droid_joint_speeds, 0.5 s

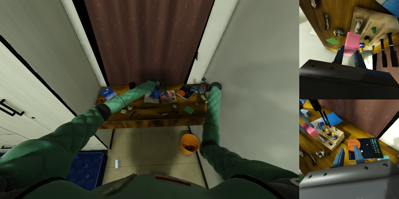R joints 24 11 19 78 49 -79 -76, 904 -433 183, 58 54 -61, 76 -62 18, 29. L joints 50 9 -66 63 77 -55 131, 871 -187 133, 4 -64 -77, 100 8 -1, 29. Torso joints 915. Base. Camera 145 -5 911, 65 0 -76, -1 -100 0

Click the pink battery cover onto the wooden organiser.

[0.00, 0.00, 0.00, 0.00, 0.00, 0.00, 0.00, 0.73, -0.02, -0.08, -0.01, -0.19, 0.02, 0.11, -0.07, 1.00, 0.001, 0.000, 0.000, 0.000]
